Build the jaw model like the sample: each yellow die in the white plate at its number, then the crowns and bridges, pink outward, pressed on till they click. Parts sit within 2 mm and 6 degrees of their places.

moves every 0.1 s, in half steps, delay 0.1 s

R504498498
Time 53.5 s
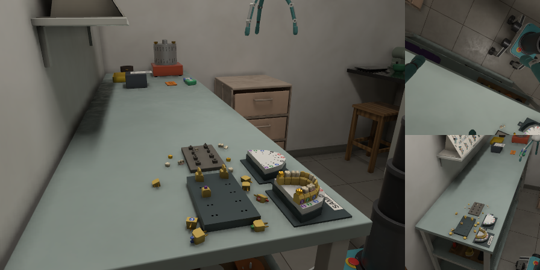C521 R558506510500600500516500401175t500404700i583548700m417548700e621449569

B503503500
B512511500
B524522500
B534532500
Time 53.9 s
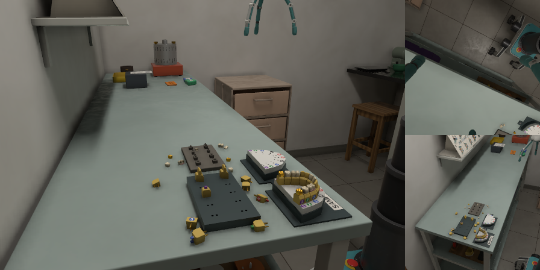C521 R556507509500600499516499401175t500404700i583548700m417548700e620449567

R497494482 B540538499
B542539499
B538535500
B530527500
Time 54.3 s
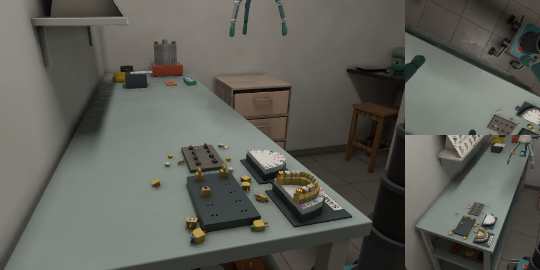C521 R542506488500600500516500401175t500404700i583548700m417548700e606449550

B519516500
hold
hold
hold
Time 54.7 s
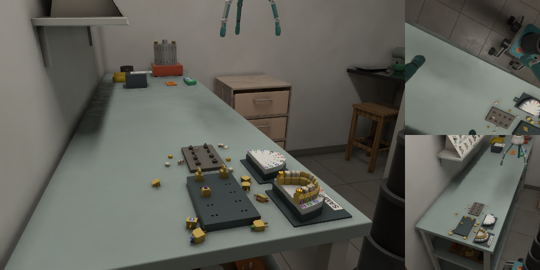C521 R536506481500600501516500401175t500404700i583548700m417548700e601449541

hold
hold
hold
hold
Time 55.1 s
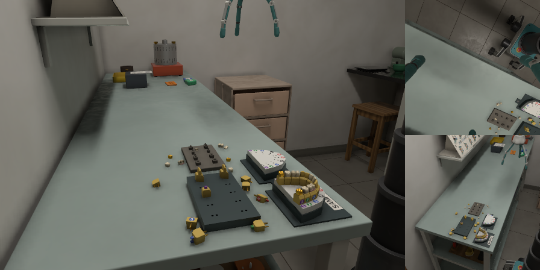C521 R536507484500600500516500401175t500404700i583548700m417548700e601449542

hold
hold
hold
R503498499
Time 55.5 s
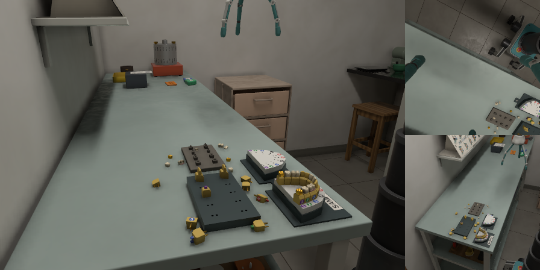C521 R536506482500600500516500401175t500404700i583548700m417548700e600449541

R504504498e511502501
R504518498e509512500
R502538497e513520501
R501544498e513524501
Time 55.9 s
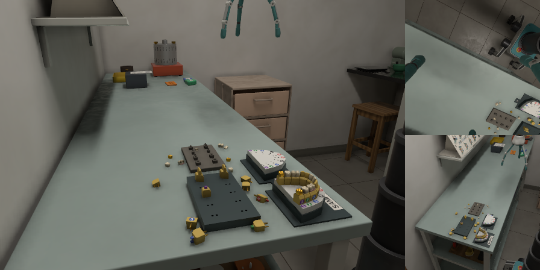C521 R536508483500600500516500401175t500404700i583548700m417548700e600450541

R501538498e513522501
R504528498e513520501
R504524498e512518500
R504524498e512516500
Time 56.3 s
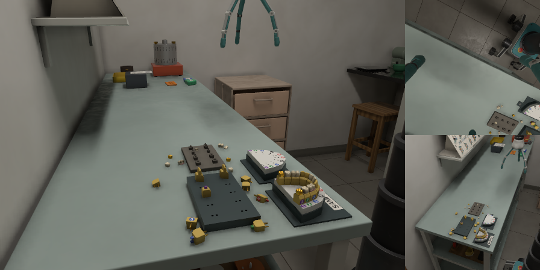C521 R536514483500600500516500401175t500404700i583548700m417548700e601453542

R502522497e512514500
R502526497e512514500
R502528497e510518499
R504536498e512522500
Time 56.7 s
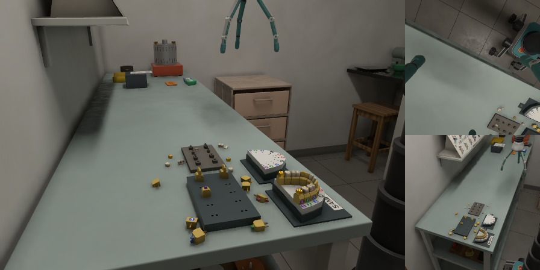C521 R536518483500600500516500401175t500404700i583548700m417548700e601456542

R503530499e512524500
Re513512501
R502506497
hold
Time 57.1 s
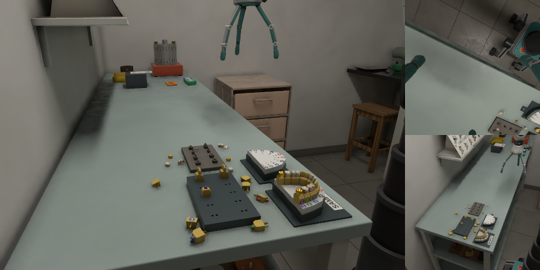C521 R536523483500600500516500401175t500404700i583548700m417548700e601460542

hold
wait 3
R501498494
R498502487497500501500
R493508473496502500500
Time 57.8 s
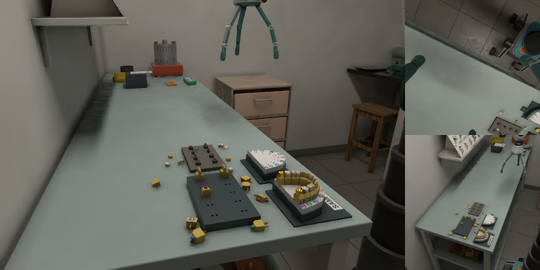C521 R536523483500600500516500401175t500404700i583548700m417548700e601461541

R488514456491502500500
R481520436488504500500
R476522417486504501500
R472524396484504500500
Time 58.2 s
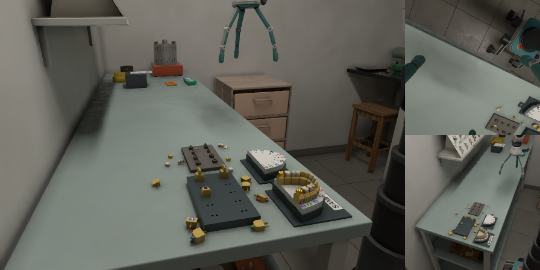C521 R534525477500600496515496401175t500404700i583548700m417548700e597464541

R469522376482502499500
R469518360482502499500e399550463
R470514347484500500500e391534454
R477508335487498499500e378518440
